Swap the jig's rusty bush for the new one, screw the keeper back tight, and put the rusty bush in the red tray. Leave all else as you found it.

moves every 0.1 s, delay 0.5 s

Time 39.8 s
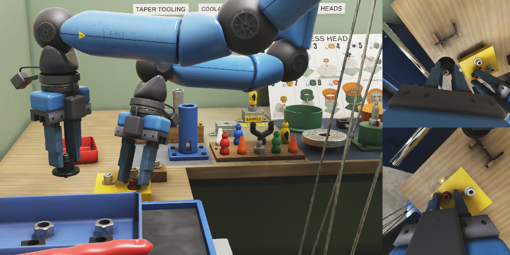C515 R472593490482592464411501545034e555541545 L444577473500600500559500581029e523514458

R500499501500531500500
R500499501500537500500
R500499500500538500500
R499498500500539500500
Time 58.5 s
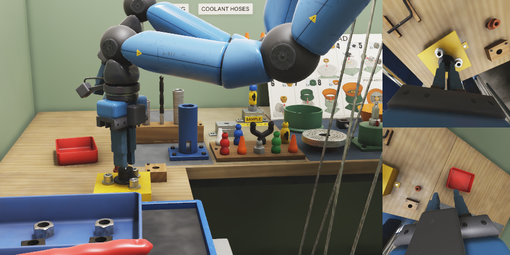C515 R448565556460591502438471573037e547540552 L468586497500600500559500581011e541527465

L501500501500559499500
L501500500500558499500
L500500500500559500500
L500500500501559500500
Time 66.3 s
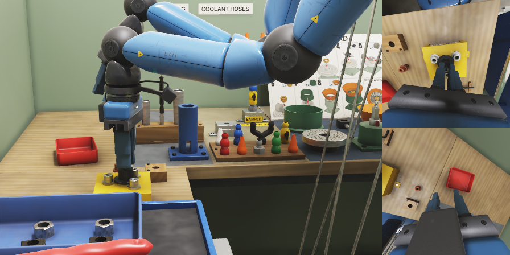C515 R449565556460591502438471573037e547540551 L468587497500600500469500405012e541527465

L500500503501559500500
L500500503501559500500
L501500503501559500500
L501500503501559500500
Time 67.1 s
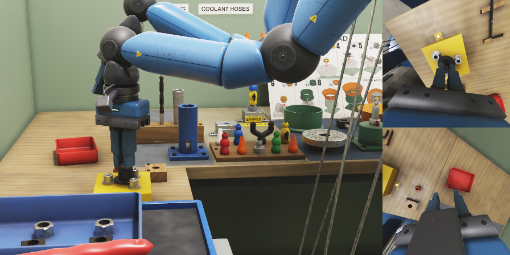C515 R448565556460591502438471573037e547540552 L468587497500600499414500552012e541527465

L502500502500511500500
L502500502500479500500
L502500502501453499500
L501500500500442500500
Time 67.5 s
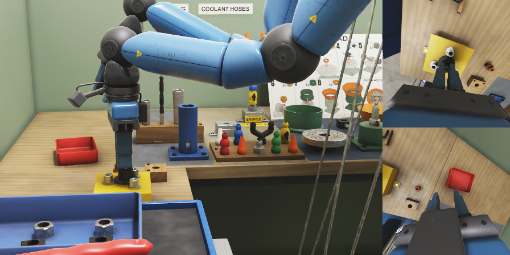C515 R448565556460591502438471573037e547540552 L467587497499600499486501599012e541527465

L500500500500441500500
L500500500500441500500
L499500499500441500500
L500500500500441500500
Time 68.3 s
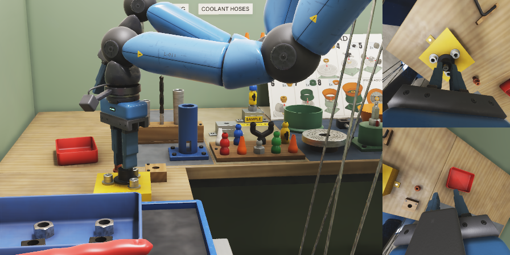C515 R448565556460591502438471573037e547540552 L468587498500600500425500567021e541527465

L501500500500441500500
L500500500500441500500
L500500500500441500500
L500499500500441500500
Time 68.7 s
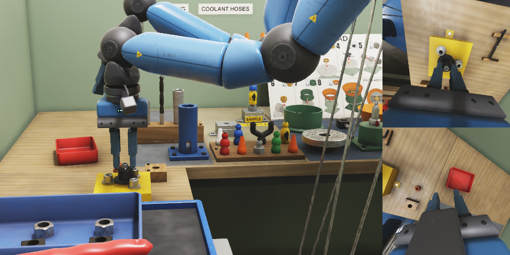C515 R448565556460591502438471573037e547540552 L468587498500600500401500483021e541527465

L501499500500441500500
L500500500500441500500
L500500500500441500500
L500500500500441500500
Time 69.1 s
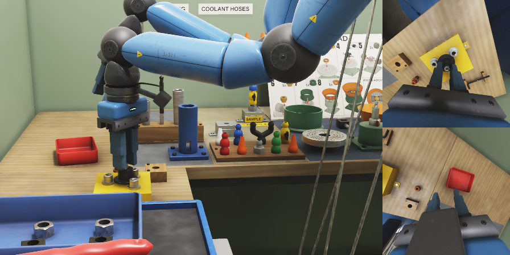C515 R448565556460591502438471573037e547540552 L468587498500600500451500413021e541527465

L500500500500441501500
L500499500500441501500
L501499500500442500500
L501500500500441500500
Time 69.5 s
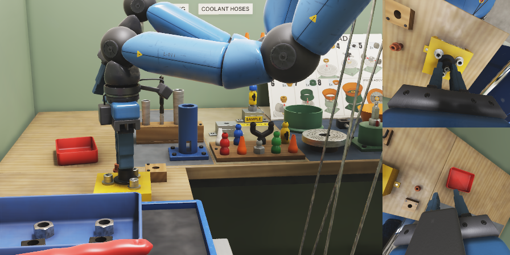C515 R448565556460591502438471573037e547540552 L468587498500600500538500407021e541527465

L500500500500443500479
L500500500500458500500
L500500500500479500500
L500500500500513500500
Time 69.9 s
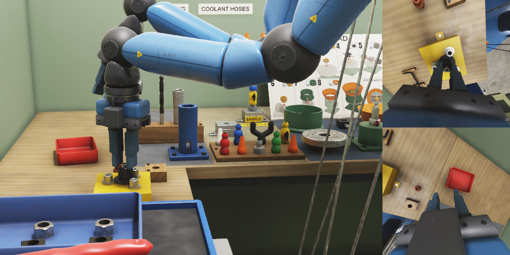C515 R448565556460591502438471573037e547540552 L468587498500600500596500472021e541527465

L500499500500544500500
L501499500500557500500
L500499500500559500500
L500499500500559500500
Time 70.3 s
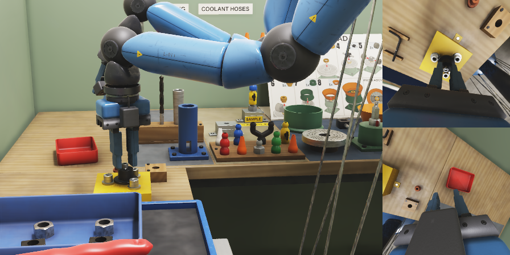C515 R448565556460591502438471573037e547540552 L468587498500600500588500548021e541527465

L500499500500559500500
L499499500500559500500
L499499501500559500500
L499499501500559500500
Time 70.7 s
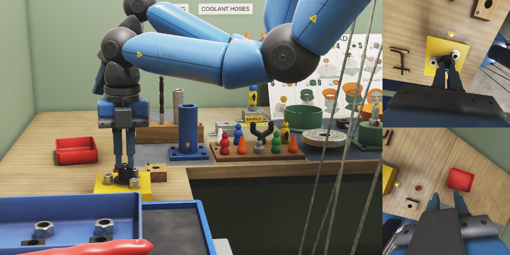C515 R448565556460591502438471573037e547540552 L468587498500600500600500501012e541527465

L499499501500559500500
L499499501500559500500
L498499502500559500500
L498499502500559500500
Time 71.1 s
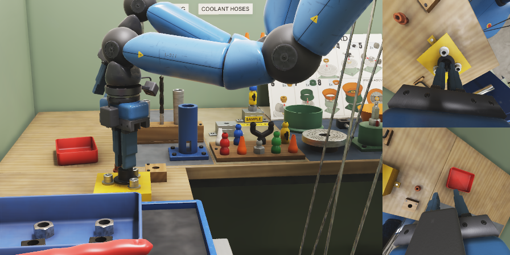C515 R449565556460591502438471573037e547540552 L468587498500600500563500423012e541527465

L499499502501559500500
L499499503501559500500
L499499503501559500500
L499499503501559500500
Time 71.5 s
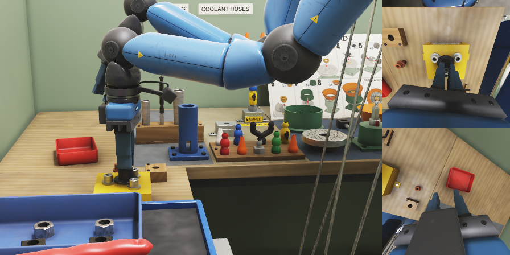C515 R448565556460591502438471573037e547540552 L468587497500600500479500402012e541527465

L500499503501559500500
L500499503501559500500
L500499503501559500500
L501499503501559500500
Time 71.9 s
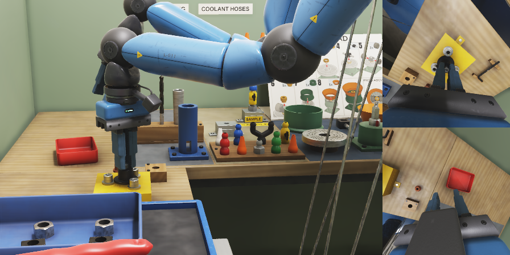C515 R448565556460591502438471573037e547540552 L468587497500600499411500455012e541527465

L501499503501559500500
L501499503501560500500
L501499503501556500510
L502499502500542500509
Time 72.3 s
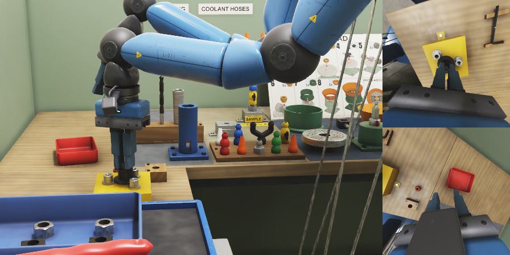C515 R448565556460591502438471573037e547540552 L468587497500600499409501541012e541527465

L502499502500526500500
L502499502501512499500
hold
L500500500500500500500
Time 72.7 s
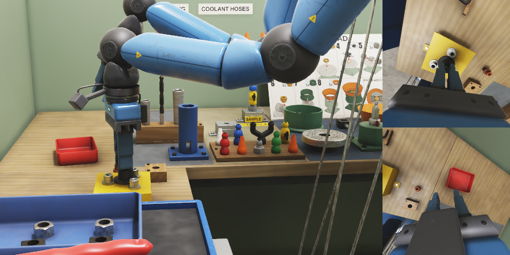C515 R448565556460591502438471573037e547540552 L468587497500600499476501597012e541527465

hold
hold
hold
hold
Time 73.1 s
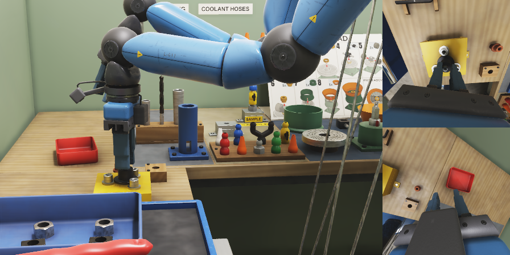C515 R448565556460591502438471573037e547540552 L468587498500600500520500598021e541527466

L500500499500475500500
L500500499500450500500
L500499499500442500500
L500499500500441500500
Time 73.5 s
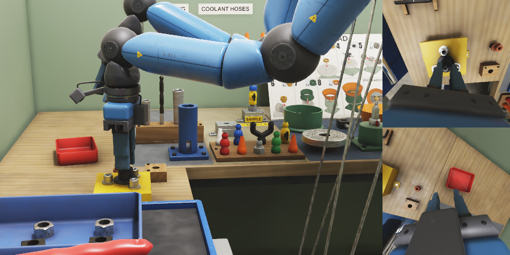C515 R448565556460591502438471573037e547540552 L468587498500600500520500598021e541527466

L500500500500441500500
L500500500500441500500
L500500500500441500500
L501500500500441500500
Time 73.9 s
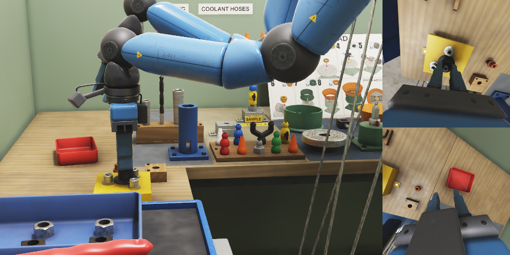C515 R448565556460591502438471573037e547540552 L468587498500600500472500596021e541527465

L501500500500441500500
L500499500500441500500
L500499500500441500500
L500500500500441500500
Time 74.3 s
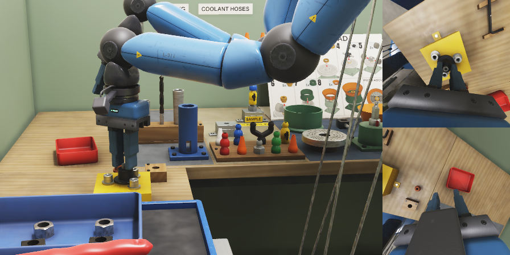C515 R448565556460591502438471573037e547540552 L468587498500600500408500538021e541527465

L500500500500441500500
L500500500500441500500
L500499500500441500500
L501499500500441500500
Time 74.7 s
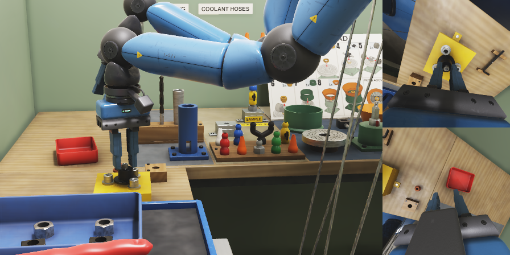C515 R448565556460591502438471573037e547540552 L468587498500600500412500452021e541527465

L501500500500441500500
L500500500500442500500
L500500500500441500500
L500500500500441500500
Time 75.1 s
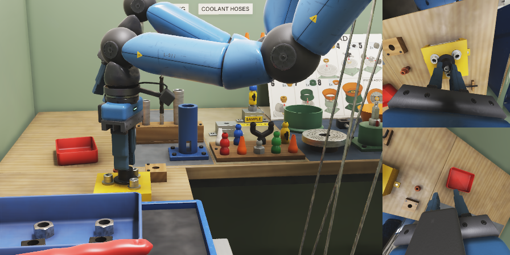C515 R448565556460591502438471573037e547540552 L468587498500600500483500401021e541527465

L500500500500441500500
L500499500500441500500
L500499500500441501500
L500499500500444501479
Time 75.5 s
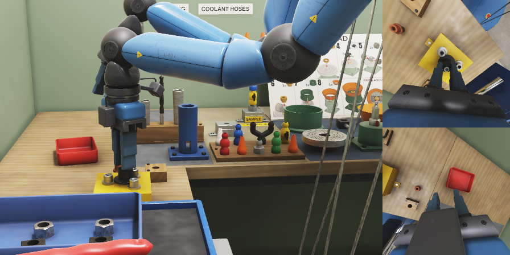C515 R448565556460591502438471573037e547540552 L468587498500600500566500425021e541527465

L501500500500459500500
L501500500500479500500
L500500500500513500500
L500500500500543500500
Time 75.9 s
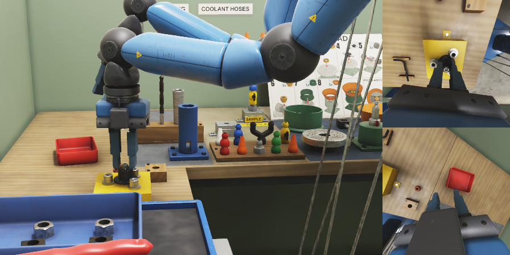C515 R448565556460591502438471573037e547540552 L468587498500600500600500505021e541527465

L500500500500556500500
L500500500500559500500
L500500500500559500500
L500500500500559500500
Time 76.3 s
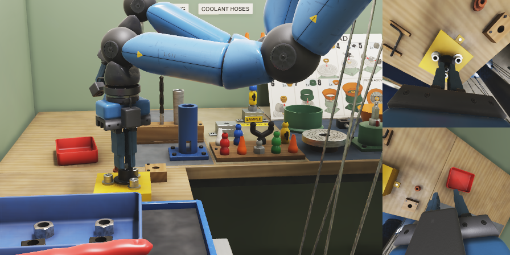C515 R448565556460591502438471573037e547540552 L468587497500600500587500549012e541527465

L499500500500559500500
L499500500500559500500
L499500500500559500500
L499500500500559500500
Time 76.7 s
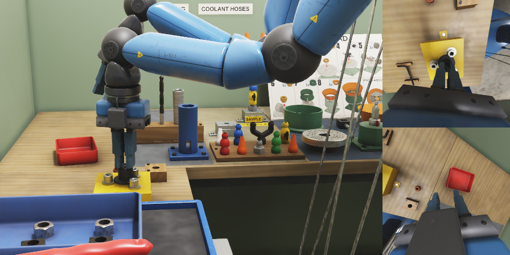C515 R449565556460591502438471573037e547540552 L468587498500600500595500468011e541527465

L499500501500559500500
L499500501500559500500
L499500501500559500500
L499500501500559500500
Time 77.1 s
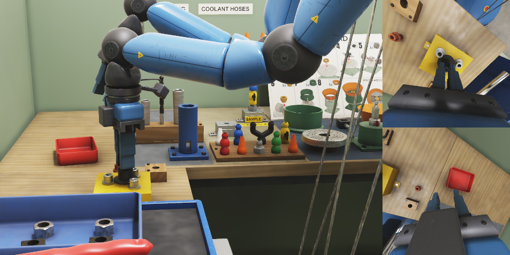C515 R449565556459591502438471573037e547540552 L468587497500600500535500406011e541527465

L499500501500559500500
L499500502500559500500
L499500502500559500500
L500500502501559500500
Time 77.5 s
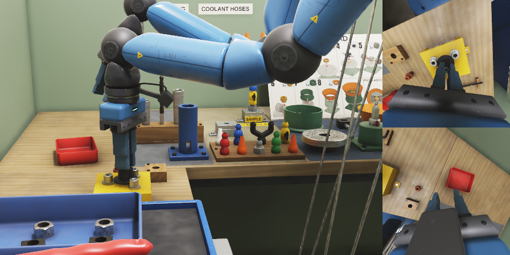C515 R449565556460591502438471573037e547540552 L468587497500600500448500414011e541527465

L500500502501559500500
L500500502501559500500
L500500502500559500500
L501500502500559500500
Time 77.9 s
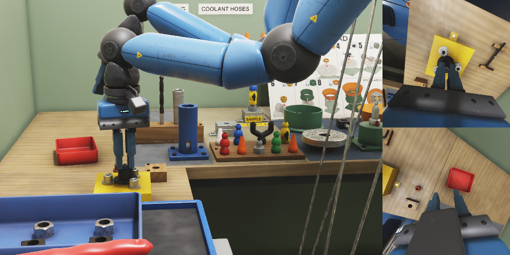C515 R449565556460591502438471573037e547540552 L468587497500600499401500487011e541527465

L501500502500559500500
L501500501500557500510
L501500501500542500500
L501500501500521499500
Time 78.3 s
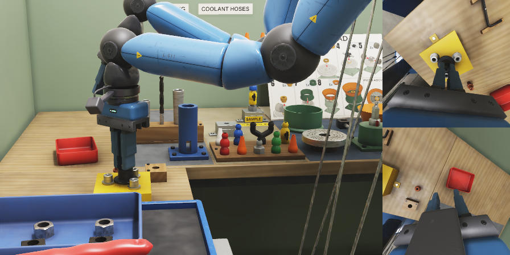C515 R448565556460591502438471573037e547540552 L468587497500600500428500569011e541527465

L501500501500487499500
L500499500500457500500
L500499500500443501500
L500500499500441500500
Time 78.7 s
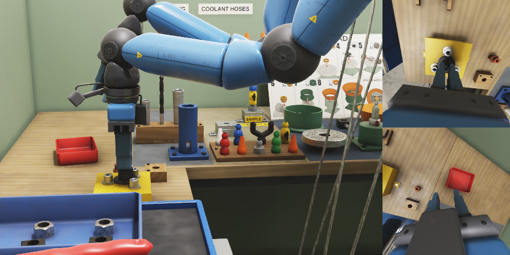C515 R448565556460591502438471573037e547540552 L468587497500600500504500600012e541527465

L500500500500441500500
L500500500500441500500
L500500500500442500500
L500500500500441500500
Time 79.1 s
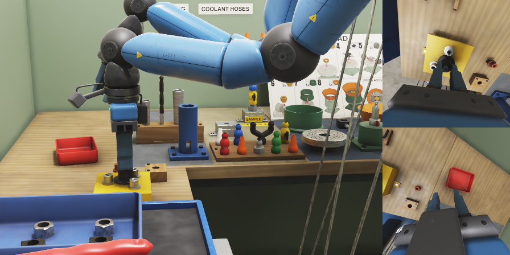C515 R448565556460591502438471573037e547540552 L468587498500600500472500596021e541527466

L500499500500441500500
L500499500500441500500
L500500500500441500500
L501500500500441500500
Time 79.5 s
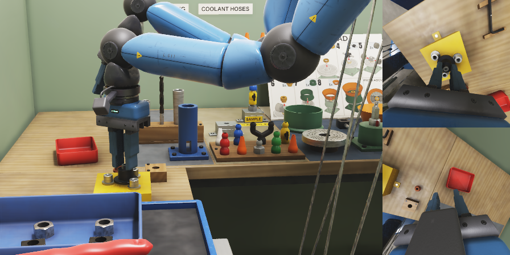C515 R448565556460591502438471573037e547540552 L468588497500600500408500539021e541527465

L501500500500441500500
L500500500500441500500
L500500500500441500500
L500499500500441500500
